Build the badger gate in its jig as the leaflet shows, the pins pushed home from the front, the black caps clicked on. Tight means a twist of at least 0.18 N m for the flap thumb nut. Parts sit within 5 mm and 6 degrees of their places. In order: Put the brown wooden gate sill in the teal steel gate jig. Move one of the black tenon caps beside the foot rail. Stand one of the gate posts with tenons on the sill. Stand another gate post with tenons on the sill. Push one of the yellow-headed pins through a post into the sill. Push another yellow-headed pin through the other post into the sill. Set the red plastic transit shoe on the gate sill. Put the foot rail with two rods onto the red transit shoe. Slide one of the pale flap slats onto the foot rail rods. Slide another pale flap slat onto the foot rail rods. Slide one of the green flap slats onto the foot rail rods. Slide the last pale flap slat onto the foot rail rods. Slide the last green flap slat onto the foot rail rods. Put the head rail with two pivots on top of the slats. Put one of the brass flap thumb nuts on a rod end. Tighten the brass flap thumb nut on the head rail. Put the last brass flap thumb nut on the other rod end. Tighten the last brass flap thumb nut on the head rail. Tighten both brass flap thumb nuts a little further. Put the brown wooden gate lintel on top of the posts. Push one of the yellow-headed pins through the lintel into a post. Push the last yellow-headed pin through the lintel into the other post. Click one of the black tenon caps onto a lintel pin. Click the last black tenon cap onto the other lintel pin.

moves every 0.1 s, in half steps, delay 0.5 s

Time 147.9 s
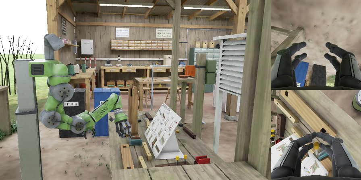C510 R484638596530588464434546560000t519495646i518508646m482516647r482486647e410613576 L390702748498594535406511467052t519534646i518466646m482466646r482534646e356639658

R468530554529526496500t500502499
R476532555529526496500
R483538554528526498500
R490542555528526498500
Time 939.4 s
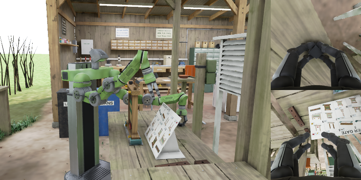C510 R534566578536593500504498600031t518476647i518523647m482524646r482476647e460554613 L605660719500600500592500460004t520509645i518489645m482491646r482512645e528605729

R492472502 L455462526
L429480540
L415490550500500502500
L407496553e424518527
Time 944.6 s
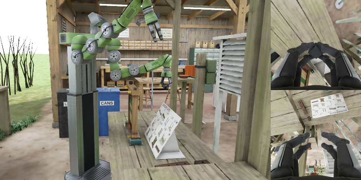C510 R534480577536593500504498600031t518476647i518523647m482524646r482476647e459466614 L571578740500600501592500460004t520509645i518489645m482491646r482512645e497539740

Li503546463m503546461r503454462 B495499506
Li503546463m503546461r503454462 B484497521
Li503546463m503546461r503454462 B470494538
Li503546463m503546461r503454462 B461492549
Li503546463m503546461r503454462 B459492550
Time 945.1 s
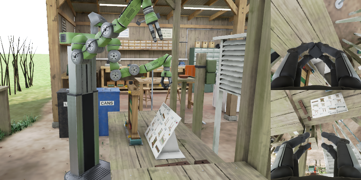C510 R534480577536593500504498600031t518476647i518523647m482524646r482476647e459465614 L571578740500600501592500460004t520509645i518489645m482491646r482512645e497539740

Li503546463m503546461r503454462 B467494541
Li503546463m503546461r503454462 B480496524
Li503546462m503546461r503454462
Li503546462m503546461r503454462
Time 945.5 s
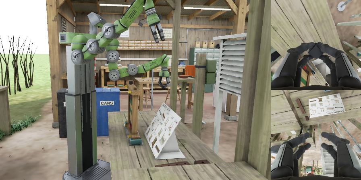C510 R538481586536593503498497600031t518476647i518523647m482524646r482476647e458465619 L564579751499600501594501465004t520509645i518489645m482491646r482512645e488539747

Li503546462m503546460r503454462
Li503546462m503546460r503454461
Li503546462m503546460r503454461
Li503546462m503546460r503454461
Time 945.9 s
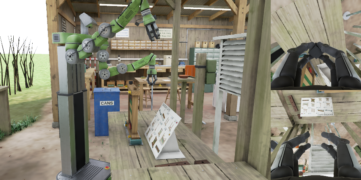C510 R532477611537593506486499599031t518476647i518523647m482524646r482476647e455465631 L539577777501600500597499477004t519509645i518489645m482491646r482512645e470539762

Li503546462m503546460r503454461
Li503546462m503546460r503454461
Li503546462m503546460r503454461
Li503546462m503546460r503454461
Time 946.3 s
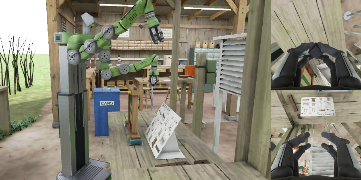C510 R538482606535593507486497599031t518476647i518523647m482524646r482476647e456466630 L545579773499600501597501477004t519509645i518489645m482491646r482512645e471539761

R498500498 L501492484500502496500t496471482i503546462m503546460r503454461
L498478458498504488500i503546462m503546460r503454461
L495468432497508482500i503546462m503546460r503454461e485522475
L497468410497510480500i503546462m503546460r503454461e485530469
